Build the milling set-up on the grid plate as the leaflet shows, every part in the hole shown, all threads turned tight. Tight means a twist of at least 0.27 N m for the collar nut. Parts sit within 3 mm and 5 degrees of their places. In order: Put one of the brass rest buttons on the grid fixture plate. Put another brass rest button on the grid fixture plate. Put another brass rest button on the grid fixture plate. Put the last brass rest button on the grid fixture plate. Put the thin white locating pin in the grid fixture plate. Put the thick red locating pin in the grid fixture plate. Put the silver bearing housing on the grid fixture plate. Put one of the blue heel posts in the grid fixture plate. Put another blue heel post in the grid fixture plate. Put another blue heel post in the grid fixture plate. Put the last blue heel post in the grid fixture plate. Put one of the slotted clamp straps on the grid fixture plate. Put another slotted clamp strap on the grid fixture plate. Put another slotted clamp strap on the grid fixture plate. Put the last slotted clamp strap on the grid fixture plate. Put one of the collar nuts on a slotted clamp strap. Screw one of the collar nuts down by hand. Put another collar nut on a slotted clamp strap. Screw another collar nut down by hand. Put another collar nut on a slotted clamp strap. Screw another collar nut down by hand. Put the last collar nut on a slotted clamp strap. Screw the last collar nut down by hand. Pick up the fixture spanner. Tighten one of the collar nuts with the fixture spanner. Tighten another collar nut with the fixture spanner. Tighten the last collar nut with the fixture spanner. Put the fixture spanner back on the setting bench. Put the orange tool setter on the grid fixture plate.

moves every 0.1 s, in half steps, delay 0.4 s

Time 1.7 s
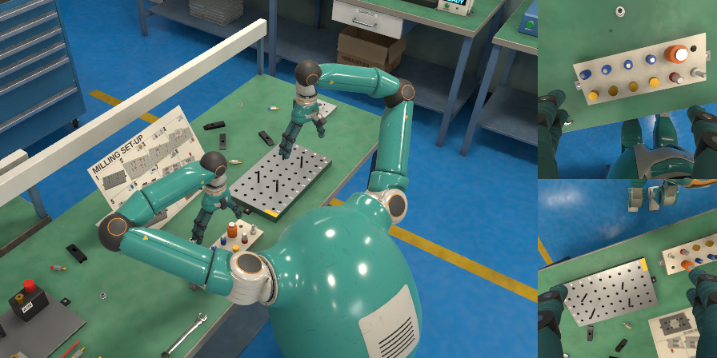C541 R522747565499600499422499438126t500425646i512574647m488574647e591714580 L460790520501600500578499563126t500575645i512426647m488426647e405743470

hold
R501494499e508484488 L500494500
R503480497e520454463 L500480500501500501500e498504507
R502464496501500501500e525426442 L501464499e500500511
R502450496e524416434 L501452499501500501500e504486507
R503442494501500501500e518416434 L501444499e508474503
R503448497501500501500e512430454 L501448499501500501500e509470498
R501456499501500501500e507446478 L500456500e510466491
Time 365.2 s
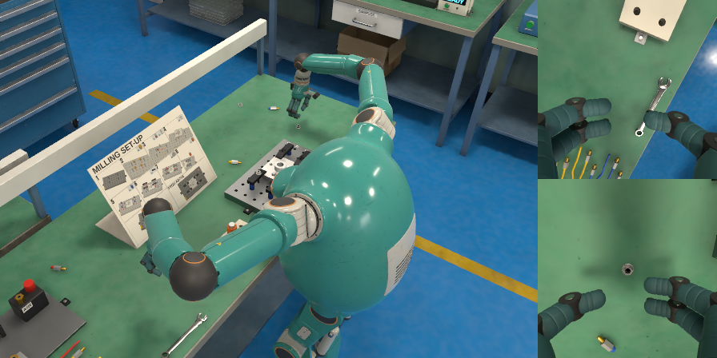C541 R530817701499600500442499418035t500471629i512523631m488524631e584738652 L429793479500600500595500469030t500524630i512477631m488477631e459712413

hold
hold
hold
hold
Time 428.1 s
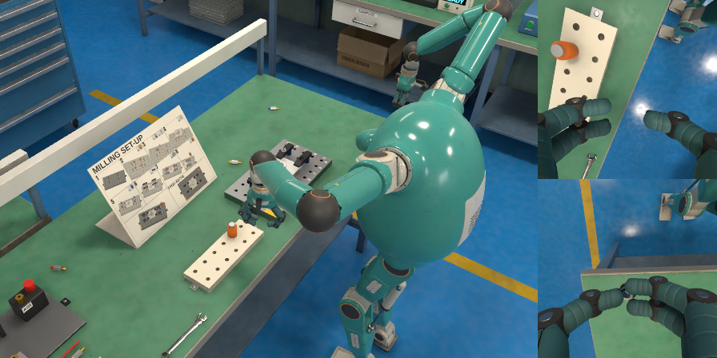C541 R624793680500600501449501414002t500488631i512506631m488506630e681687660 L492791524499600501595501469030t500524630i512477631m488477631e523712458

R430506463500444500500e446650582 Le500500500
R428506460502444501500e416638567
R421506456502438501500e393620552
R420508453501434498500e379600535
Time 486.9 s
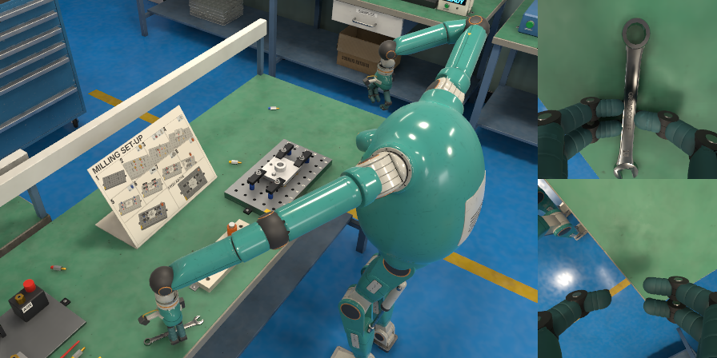C541 R606794686500600500465500594030t500476630i512523631m488523630e677713682 L431833458500600500453500588009t500515629i512489630m488488630e499750479

hold
L500498500
L500494500
L500490500
L500488500
L500484500
L500482500t500496499i500503499m500503499
L500480500
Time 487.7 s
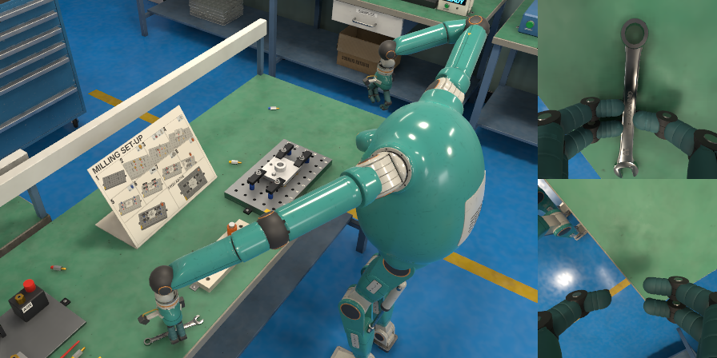C541 R606794686500600500465500594030t500476630i512523631m488523630e677713682 L431832458500600500453500588008t500514629i512489630m488489630e499750479

L500486500
hold
L500498500
hold
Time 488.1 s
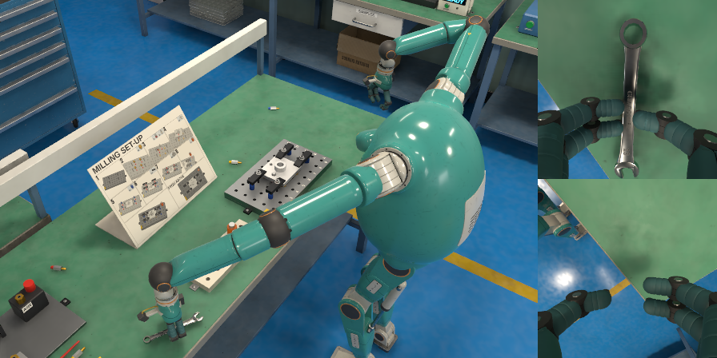C541 R606794686500600500465500594030t500476630i512523631m488523630e677713682 L431828458500600500453500588007t500514629i512489630m488489630e499746477

hold
L494470505
L489440509
L481416513
L476408518
L476418518
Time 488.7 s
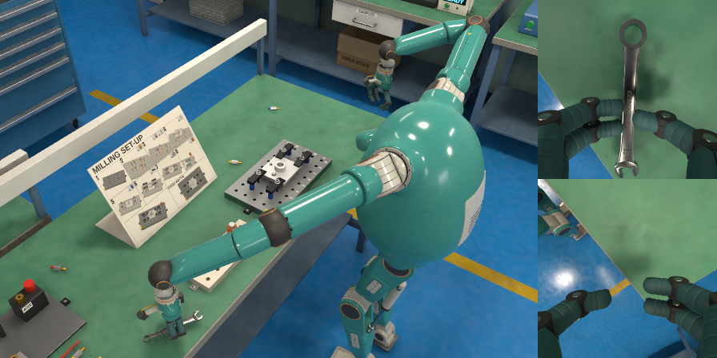C541 R606794686500600500465500594030t500476630i512523631m488523630e677713682 L431827458500600500453500588007t500513630i512489630m488489631e500745476

L483438516
L491466510
hold
hold
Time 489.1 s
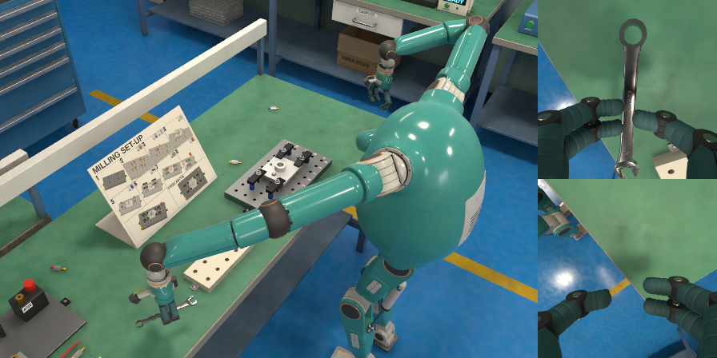C541 R606794686500600500465500594030t500476630i512523631m488523630e677713682 L426810461499600500453500588007t500513630i512489630m488489631e498738478

hold
L500500500
B500499500
B500496500
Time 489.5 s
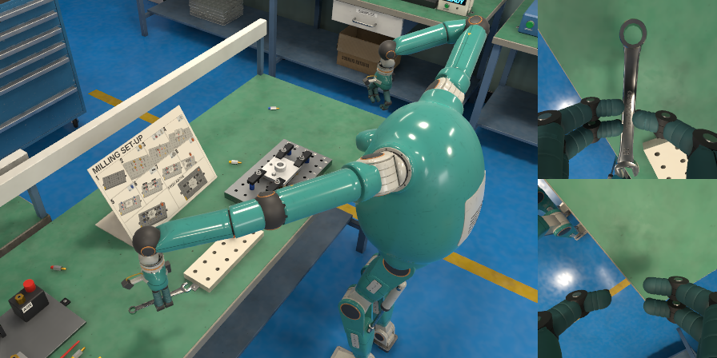C541 R606794686500600500465500594030t500476630i512523631m488523630e677713682 L424801463500600500453500588007t500513630i512489630m488489631e496736482

B500492500
B500487500
B500483500
B500479500
B500476500
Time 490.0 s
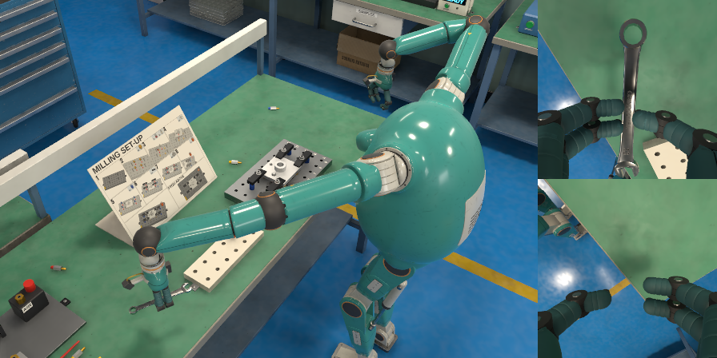C541 R606794687500600500465500594030t500476630i512523631m488523630e677713683 L424802464500600500453500588007t500513630i512489630m488489631e497736482

B500473500
B500471499
B500468499
B500466500
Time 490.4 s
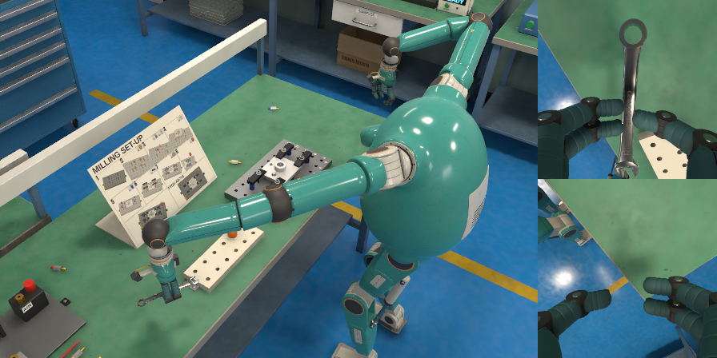C541 R611794694500600500465500594030t500476630i512523631m488523630e681713689 L429802471500600500453500588007t500513630i512489630m488489631e501736488

B500464500
B500463500
B500463500
B500464500
